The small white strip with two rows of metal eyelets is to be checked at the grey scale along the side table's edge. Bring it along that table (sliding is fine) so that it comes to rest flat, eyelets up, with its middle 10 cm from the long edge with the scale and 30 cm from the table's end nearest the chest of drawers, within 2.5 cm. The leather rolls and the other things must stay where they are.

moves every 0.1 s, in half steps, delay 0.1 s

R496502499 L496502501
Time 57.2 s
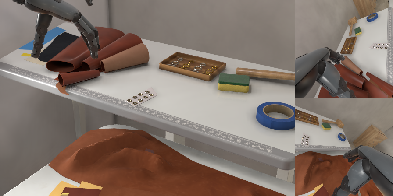C528 R453576456500600499598500519096t517487622i529606624m506607625r482607621e383558378 L437582573500600501402500482096t517513622i529394623m506393625r482393621e344582610

R496500499t507504501i500503499m500501500 L496500501
Rt537526501i501512494m500509498r500504499
Rt558556488i503527483m500525493r499513495
Rt552582468i504532476m500533487r497528485
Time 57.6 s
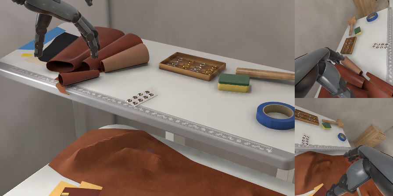C528 R453576456500600500598500519091t552509623i530616619m506617623r482611620e383558378 L437581573500600501402500482096t517513622i529394623m506393625r482393621e345582610

Rt514590453i503525481m500531484r497531480
Rt485567461i502513488m500522484
Rt476536479r499510490
Ri500503496m500506493
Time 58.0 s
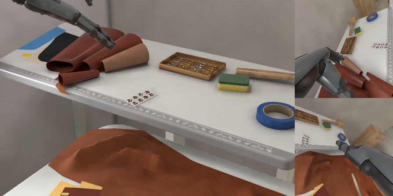C528 R453576456500600500598500519029t565599575i533640600m506650604r478642600e383558378 L437581573500600501402500482096t517513622i529394623m506393625r482393621e345582610

Rt493504499i500503496r500503496
R500504511
R504508533499500499500
R509514554499500496500
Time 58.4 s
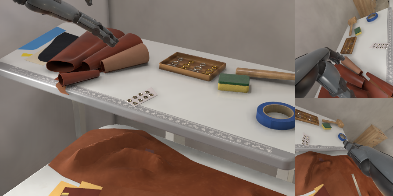C528 R454576459500600499598500519028t559603574i533642597m506653601r478644597e386559380 L437581573500600501402500481096t517513622i529394623m506393625r482393621e345582610

R513522569t500500499
R516528581499500496500
R518534586499498496500t499500500 L497502500
R517540588499498496500
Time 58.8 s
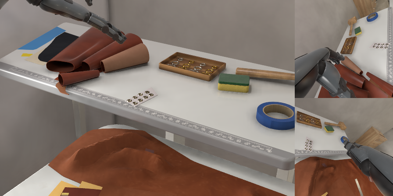C528 R458582476503600498598498520028t558603573i533643597m506653601r478645597e398562392 L437582573500600501402500481096t517513622i529394623m506393625r482393621e345582610

R516546586497500494500
R516552583499500493500
R516556581
R513562575500500494500
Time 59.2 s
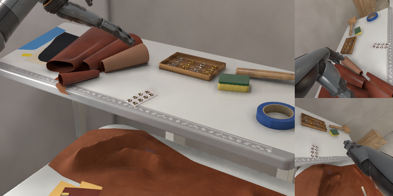C528 R463593494505600496598496520028t558603574i533643597m506653601r478645597e407566407 L437582573500600501402500481096t517513622i529394623m506393625r482393621e345582610

R514566571e524538572
R513574566499498496500
R511580559497498494500
R509582554499500493500
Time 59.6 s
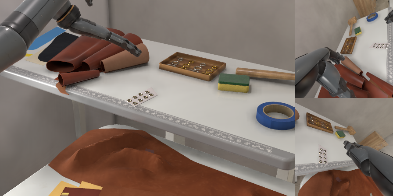C528 R466609509509599494598493521028t558603574i533643597m506653601r478645597e411573420 L437582573500600501402500481096t517513622i529394623m506393625r482393621e345582610

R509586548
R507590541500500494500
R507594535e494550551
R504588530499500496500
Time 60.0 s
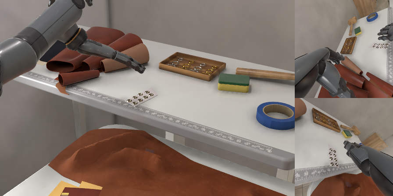C528 R469628519512599493597490521028t558603574i533643597m506653601r478645597e411581430 L437582573500600501402500481096t517513622i529394623m506393625r482393621e345582610

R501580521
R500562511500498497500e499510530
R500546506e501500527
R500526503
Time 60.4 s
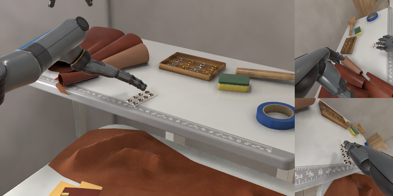C528 R470642523514599492597489521028t558603574i533643597m506653601r478645597e410583435 L437582573500600501402500481096t517513622i529394623m506393625r482393621e345582610

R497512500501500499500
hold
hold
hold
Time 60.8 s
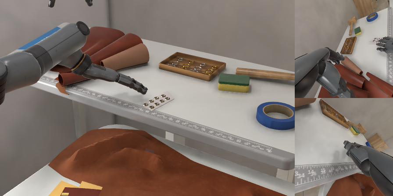C528 R470643523514599492597488521028t558603574i533643597m506653601r478645597e410584435 L437582573500600501402500481096t517513622i529394623m506393625r482393621e345582610

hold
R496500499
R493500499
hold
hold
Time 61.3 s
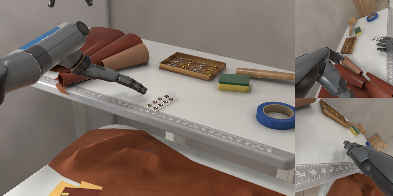C528 R469643523514599492597488521028t558603574i533643597m506653601r478645597e410584435 L437582573500600501402500481096t517513622i529394623m506393625r482393621e345582610

R500500497
R511500492500502500500
R523500486
R535502479
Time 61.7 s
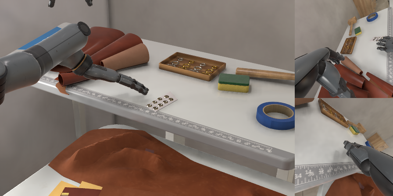C528 R472643521514599492597488521028t558603574i533643597m506653601r478645597e410584434 L437582573500600501402500481096t517513622i529394623m506393625r482393621e345582610

R544506473
R542510472
R535512476
R527512482
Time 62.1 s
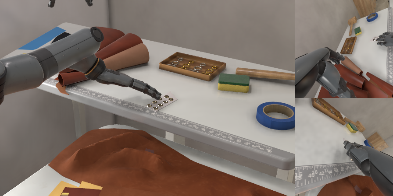C528 R482645516514599492597488521028t558603574i533643597m506653601r478645597e410583433 L437582573500600501402500481096t517513622i529394623m506393625r482393621e345582610

R517512489
R507508493
hold
hold
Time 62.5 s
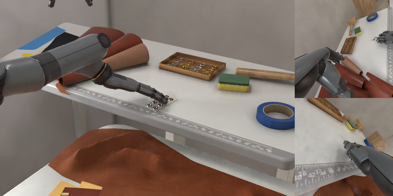C528 R485647514514599492597488521028t558603574i533643597m506653601r478645597e410584433 L437582573500600501402500481096t517513622i529394623m506393625r482393621e345582610

hold
R496502501
R496506501
R496508501
R496510501
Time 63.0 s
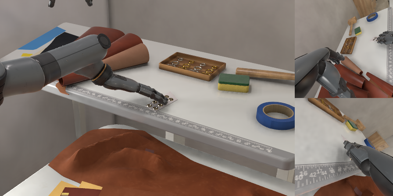C528 R485648515514599492597488521028t558603574i533643597m506653601r478645597e410584434 L437582573500600501402500481096t517513622i529394623m506393625r482393621e345582610

R496510499
R496510499
R496510499
R496510499m500499501
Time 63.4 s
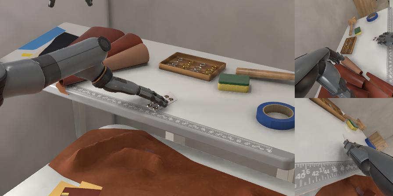C528 R485650515514599492597488520029t558603574i533643596m506653600r478645597e410585434 L437582573500600501402500481096t517513622i529394623m506393625r482393621e345582610

R496512499
R496500499500500500500
hold
Rm500499502
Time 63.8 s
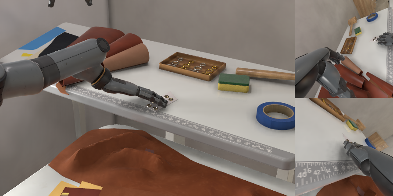C528 R485650515515599493597487520029t558603574i533643596m506653600r478645597e410585434 L437582573500600501402500481096t517513622i529394623m506393625r482393621e345582610

hold
Rm500498503
hold
Ri500499501
R499506499499498501500
R500510497499498504500
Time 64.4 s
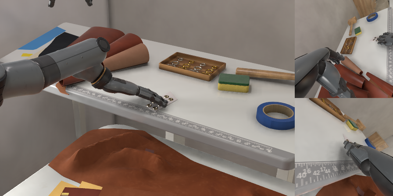C528 R485650515515599492597487521029t558603574i533643596m506653601r478645597e410585434 L437581573500600501402500481096t517513622i529394623m506393625r482393621e345582610

R504508493
R516508487i500499501
R528508480
R537508475i500499502m500497504
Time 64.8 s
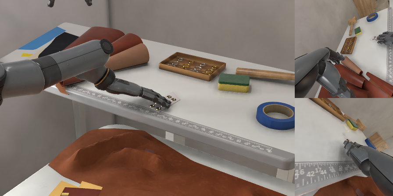C528 R488650513515599493597487522030t558603574i533644595m506654600r478645597e410585435 L437581573500600501402500481096t517513622i529394623m506393625r482393621e345582610

R545508469
R549508465i500498503
R551506463m500495506
R548506466i500497503
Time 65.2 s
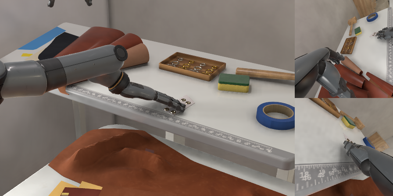C528 R500651507515599493597487522030t558603574i534644595m506655599r478645597e410584436 L437581573500600501402500481096t517513622i529394623m506393625r482393621e345582610

R544508467
R533508470m500495505
R521508476
R511508480i500497503
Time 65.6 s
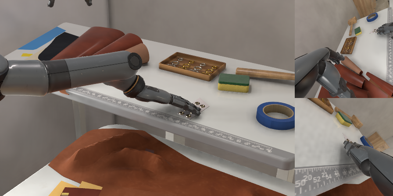C528 R508651502516599493597486522030t558603574i533644595m506654600r478645597e410583441 L437581573500600501402500481096t517513622i529394623m506393625r482393621e345582610

R501506487m500495505
Rm500494506
Ri500497504
hold
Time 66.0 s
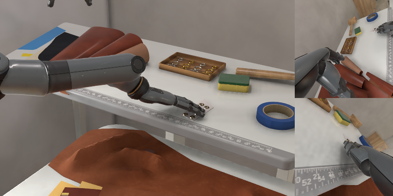C528 R510651501516598493597486522029t558603574i533644595m506654599r478645597e410583441 L437581573500600501402500481096t517513622i529394623m506393625r482393621e345582610

R489500494i499496505
R489474494
R487442493499502507500m500494507
R483412486500502508500i500499501m500498503
